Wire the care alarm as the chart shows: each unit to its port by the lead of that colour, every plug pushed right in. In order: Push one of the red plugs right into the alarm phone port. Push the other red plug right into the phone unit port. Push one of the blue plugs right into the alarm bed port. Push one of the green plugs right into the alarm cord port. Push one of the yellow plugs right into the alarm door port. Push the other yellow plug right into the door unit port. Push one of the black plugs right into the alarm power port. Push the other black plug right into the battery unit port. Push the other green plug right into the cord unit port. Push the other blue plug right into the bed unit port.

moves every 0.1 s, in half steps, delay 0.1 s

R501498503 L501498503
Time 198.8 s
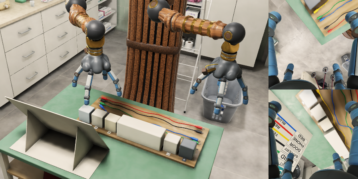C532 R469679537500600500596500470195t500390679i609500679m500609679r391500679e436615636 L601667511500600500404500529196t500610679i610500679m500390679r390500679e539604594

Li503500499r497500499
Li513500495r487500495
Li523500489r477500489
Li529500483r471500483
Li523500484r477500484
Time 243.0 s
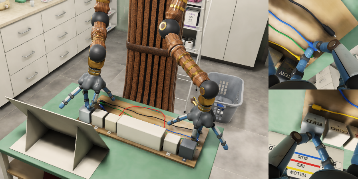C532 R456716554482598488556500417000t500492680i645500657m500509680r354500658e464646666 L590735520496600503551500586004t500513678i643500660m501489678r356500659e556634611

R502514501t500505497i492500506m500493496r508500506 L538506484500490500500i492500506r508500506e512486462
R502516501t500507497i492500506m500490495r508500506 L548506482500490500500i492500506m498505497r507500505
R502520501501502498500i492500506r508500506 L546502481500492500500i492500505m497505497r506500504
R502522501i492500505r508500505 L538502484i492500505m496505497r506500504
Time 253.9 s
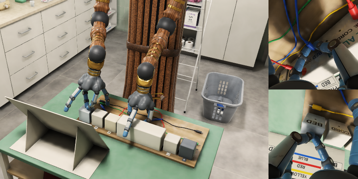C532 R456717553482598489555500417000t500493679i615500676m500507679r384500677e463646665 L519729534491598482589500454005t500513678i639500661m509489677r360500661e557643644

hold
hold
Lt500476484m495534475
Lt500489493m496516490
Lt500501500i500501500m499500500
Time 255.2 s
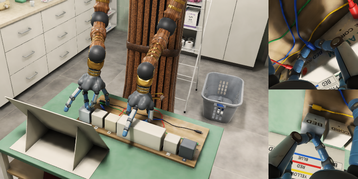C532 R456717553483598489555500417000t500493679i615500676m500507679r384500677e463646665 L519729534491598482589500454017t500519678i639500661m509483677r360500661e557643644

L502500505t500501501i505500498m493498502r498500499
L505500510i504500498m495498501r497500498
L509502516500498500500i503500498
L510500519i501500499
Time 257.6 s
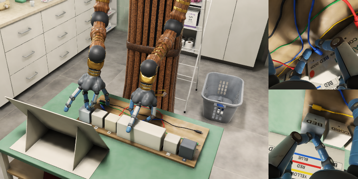C532 R456717553483598489555500417000t500493679i615500676m500507679r384500677e463646665 L522729541491598482590500456021t500520679i646500658m500480679r354500658e568647649

hold
Lt500489499i501500498m500507499r497500497
hold
Lt500490498i500500499m500507499
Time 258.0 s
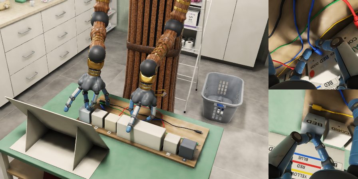C532 R456717553483598489555500417000t500493679i615500676m500507679r384500677e463646665 L522729541491598482590500456017t500518679i645500658m500481679r354500657e569647649

Lt500494499i496500503m500507499r500500499
Lt500493498i495500503m500507499
Lt500492497m500507499r502500501
Lt500491495m500507498r505500503
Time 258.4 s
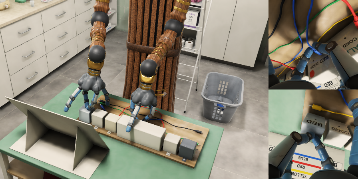C532 R456717553483598489555500417000t500493679i615500676m500507679r384500677e463646665 L523729541491598482590500456003t500509679i642500659m500487679r353500656e569647649

Lt500490494m499509498r505500503
Lt500491493m499512495r504500503
Lt500492493m499515492
Lt500493493
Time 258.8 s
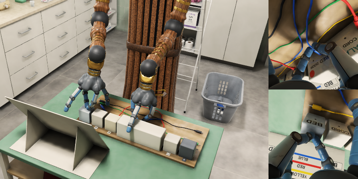C532 R456717553483598489555500417000t500493679i615500676m500507679r384500677e463646665 L523729541491598482590500456001t500507678i639500661m500486682r360500660e569647649

hold
Lt500499501m500503498
L499500497t500494499m499503498
L498500495t500493498
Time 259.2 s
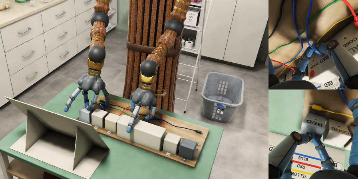C532 R456717553483598489555500417000t500493679i615500676m500507679r384500677e463646665 L522729541491598482590500456002t500509677i639500661m500488681r360500661e569647649

L494500493502500501500t500492497m498506496
L491500490m497510495
L490498486t500495498m496510495
L489498485
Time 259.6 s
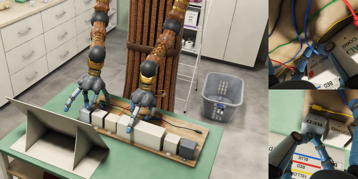C532 R456717553482598489555500417000t500493679i615500676m500507679r384500677e463646665 L522729540491598483590500456002t500507678i639500661m502485681r360500661e565646648

L487498482
L484498479t500500498
L482498478
L487500484
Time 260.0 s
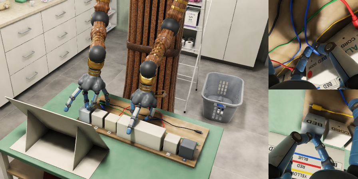C532 R456717553482598488555500417000t500493679i615500676m500507679r384500677e463646665 L522729539491598483590500456005t500510680i639500661m505486681r360500661e562645647

Lm491509496
L499498502m497508496
L502498507
L503498510
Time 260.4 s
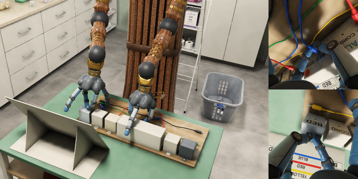C532 R456717553483598489555500417000t500493679i615500676m500507678r384500677e463646665 L520729537491598483590500456007t500512680i639500661m501486681r360500661e561645646

L505498510
L507498511
hold
L502498505
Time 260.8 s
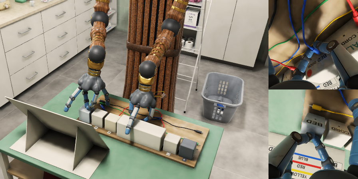C532 R456717553483598489555500417000t500493679i615500676m500507678r384500677e463646665 L521729539491598482590500456007t500512680i639500661m497486681r360500661e564646647

hold
hold
Lt500497498m501506497
Lt500499499i501500500m500502499
L504498508t500501500i500500501m500499500
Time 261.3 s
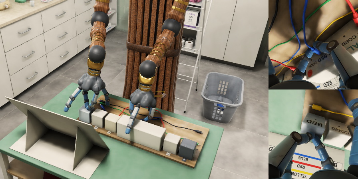C532 R456717553483598489555500417000t500493679i615500676m500507678r384500677e463646665 L521729539491598482590500456007t500513679i639500661m497486681r360500661e565646648

L505498510t500501500i499500500m500498500
L505498510t500502500i499500500m500498500
L503500510501500498500t500503500m500497500
L502500505t500506500i503500499m502494499r497500499
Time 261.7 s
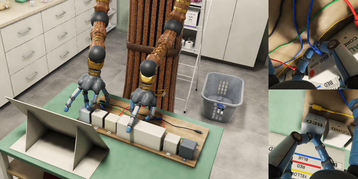C532 R456717553483598489555500417000t500493679i615500676m500507678r384500677e463646665 L522729541491598482590500456011t500515680i639500661m497484681r360500661e568647648

L502500501500500500500i504500498r496500498
Lt500504499i501500501m503497498r496500498
Li501500500
Li502500499r499500499
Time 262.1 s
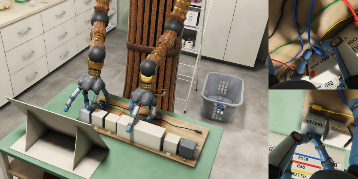C532 R456717553483598489555500417000t500493679i615500676m500507678r384500677e463646665 L522729541491598482590500456021t500520679i642500660m499480679r354500658e569647649

L499502497i504500497
L500502496
hold
L502502501500500500500
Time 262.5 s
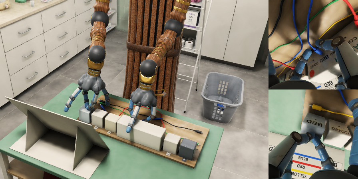C532 R456717553483598489555500417000t500493679i615500676m500507678r384500677e463646665 L522729541491598482590500456022t500521679i646500657m500480679r356500660e568647648

Lr497500497
hold
Lt500494500i503500497m500504500
hold
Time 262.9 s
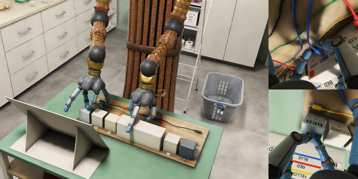C532 R456717553483598489555500417000t500493679i615500676m500507678r384500677e463646665 L522729541491598482590500456021t500521679i646500657m500480679r356500659e569647649

Lt500494500i503500497m500504500r497501497
Lt500494500m500504500
Lt500494499m500504499
Lt500494499m500504500r497501497
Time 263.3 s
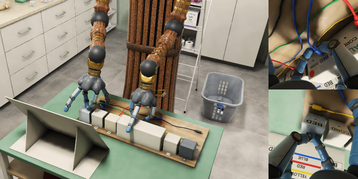C532 R456717553483598489555500417000t500493679i615500676m500507678r384500677e463646665 L522729541491598482590500456009t500512679i649500654m500484679r356500659e569647649

L500500500m500504500
Lt500494498m500504499
Lt500493497m500504499r497500497
Lt500493496m500505499r497499497
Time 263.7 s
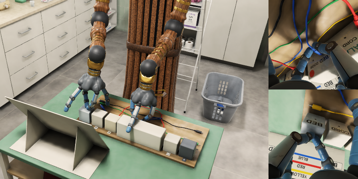C532 R456717553483598489555500417000t500493679i615500676m500507678r384500677e463646665 L522729541491598482590500456003t500509679i649500654m500486680r356501659e569647648

Lt500493496
Lt500494496m501507498r497498497
Lm501510495
hold
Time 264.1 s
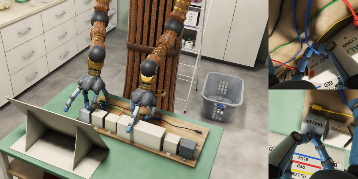C532 R456717553483598489555500417000t500493679i615500676m500507678r384500677e463646665 L522729541491598482590500456002t500508678i649500654m500486681r355499659e569647648

L499502497e482496502
L495502496e477496500
L494500493
L493498491t500499499m498506496r497502497
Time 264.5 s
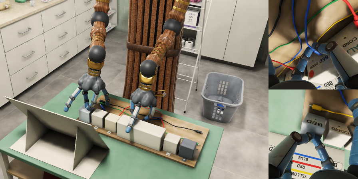C532 R456717553482598489555500417000t500493679i615500676m500507678r384500677e463646665 L522729540491598482590500456002t500508678i649500654m502487681r355498658e567646649

L492498486m496509496r497503497
L490500486t500497498m494510495
L489500485t500494497m493509495r497500497
L487498484t500492496m493509495
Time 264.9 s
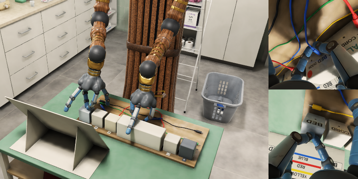C532 R456717553482598489555500417000t500493679i615500676m500507679r384500677e463646665 L522729539492598483590500456003t500511679i649500654m503489680r355501659e563646647

L487498482t500489494m493510495
L492498486
hold
L495498496
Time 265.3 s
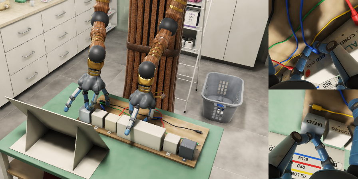C532 R456717553483598489555500417000t500493679i615500676m500507679r384500677e463646665 L521729537492598483590500456004t500511679i649500654m507487680r355500659e560645646

L497498501
L500500506
L501500509
L503500510
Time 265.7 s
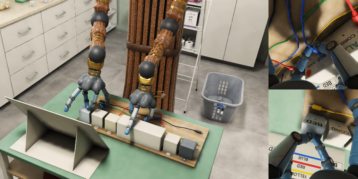C532 R456717553483598489555500417000t500493679i615500676m500507678r384500677e463646665 L521729538492598482590500456004t500511679i649500654m503488680r355500659e562645647

L502498507
L499498502500500500500t500497499m500505497
Lt500496498m501506497
Lt500495497m501507496
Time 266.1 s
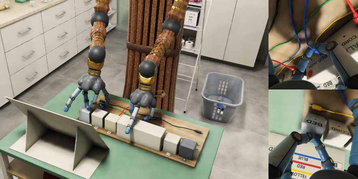C532 R456717553483598489555500417000t500493679i615500676m500507678r384500677e463646665 L521729539491598482590500456002t500510679i649500654m500488680r355500659e565646648

Lt500493496m501509495
R501514503 Lt500506500i497500503m500497499r498500498
R501496503 Lt500513500m500490498
R509470499 Lt500514500i497500503m499489498
R520440493 Lt500508500
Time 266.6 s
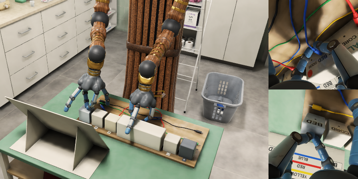C532 R456717553483598489555500417000t500493679i615500676m500507679r384500677e463646665 L521729539492598482590500456010t500515679i648500656m501486679r356500659e565646648

R540440485 L504484506t500501500m500497501
R562466476 L504462506t500497500m500501501
R569502470 L508438501500496500500e490496503
R560532471 L518420498504490501500e480494501
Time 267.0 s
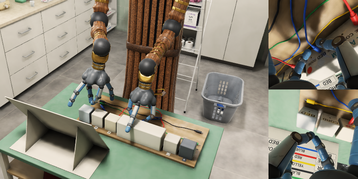C532 R464706550483598488555500417000t500493679i615500677m500507679r384500677e463645661 L521725539492598482590500456024t500522679i646500657m500478679r356500659e567647648

R542548479 L538428491506478502500e476494495
R520552493t500504498i500500501m500494497r501500500 L562454483509462504500e472492489
R504544500t500503498i506500498m500495497r494500497 L581478479511452504500e466488483
R501530503i510500495m500495497r490500495 L586490477511450506500e465488478
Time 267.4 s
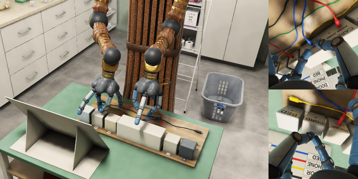C532 R473716545482598489555501416000t500492679i616500677m500508679r385500677e463643654 L529711537493598484596503472021t500520679i646500657m500480678r356500659e564646648

R500524504t500504497i511500494m500494496r488500494 L586496477510450508500e467488475
Rt500506497i504500498m500491495r496500498 L585502474508450507500e469488469
Rt500507497i497500502m500490495r503500502 L585504472508450507500e472488466
Ri493500504r506500503 L585504474508450507500e475488463
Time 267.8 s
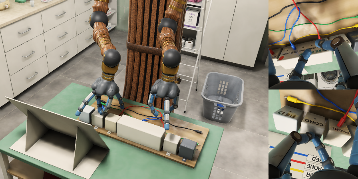C532 R473717545483598488555500417000t500493678i626500672m500508678r374500672e462642654 L548710532492599489599510510021t500520679i646500657m500480678r356500659e558643644

Ri493500503r506500503 L584504476505450508500e480486463
L584504476504450508500e483486459
Ri496500502r504500502 L585506474503450510500e486486456
L583510473501452509500e490486452
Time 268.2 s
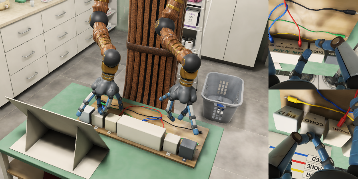C532 R473717545483598488555500417000t500493679i618500676m500507679r380500675e462642654 L566711526488599490587515547021t500520679i646500657m500480678r356500659e553640635

L581518471501452509500e496484449
L578528468498452510500e501484445
L561542468499460508500
L535554470499474504500
